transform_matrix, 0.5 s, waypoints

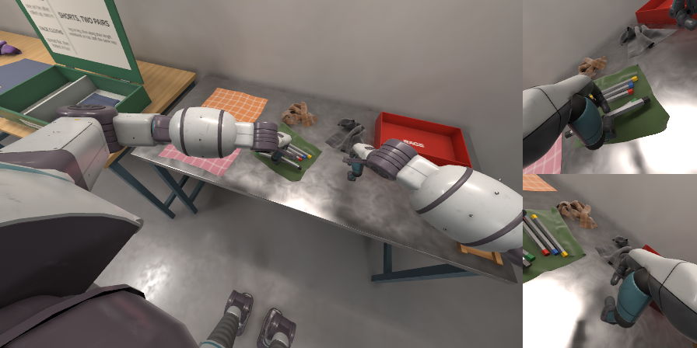R 667 -122 68, 0 0 -100, 99 13 0, 15, tips 24 33 134, 26 83 135, 9 54 93. L 625 154 44, -1 0 -100, -100 4 1, 0, tips 24 -46 133, 27 -76 135, 9 -56 79. Base. Head 24 57. Camera 155 28 671, 49 22 -84, 41 -91 0
right matrix: -0.131 0.991 0.003 0.667 0.991 0.131 0.000 -0.122 -0.001 0.003 -1.000 0.068; gripper: 0.015; thumb: 0.024 0.033 0.134; index: 0.026 0.083 0.135; middle: 0.009 0.054 0.093
left matrix: -0.042 -0.999 -0.008 0.625 -0.999 0.043 -0.001 0.154 0.001 0.008 -1.000 0.044; gripper: 0.000; thumb: 0.024 -0.046 0.133; index: 0.027 -0.076 0.135; middle: 0.009 -0.056 0.079
base: 0.000 0.000 0.000
head: 0.421 1.001

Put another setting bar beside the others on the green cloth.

right matrix: -0.128 0.992 0.005 0.667 0.992 0.128 0.000 -0.122 -0.001 0.005 -1.000 0.068
left matrix: -0.170 -0.985 -0.005 0.695 -0.985 0.170 -0.005 0.146 0.006 0.004 -1.000 0.044; thumb: 0.025 -0.051 0.131; index: 0.028 -0.072 0.133
head: 0.420 1.001
